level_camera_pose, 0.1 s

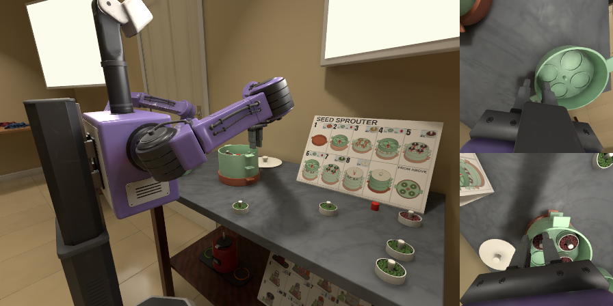R 100 233 910, 3 100 -1, -78 1 -62, 26. L -212 300 1075, 0 100 0, -98 0 -21, 26. Base. Camera 396, -1 28 96, 100 4 0
R525558477503600499422501438026 L447575519500600500402500479026 B500500500

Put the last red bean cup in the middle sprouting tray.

R539558466507600496427502431026
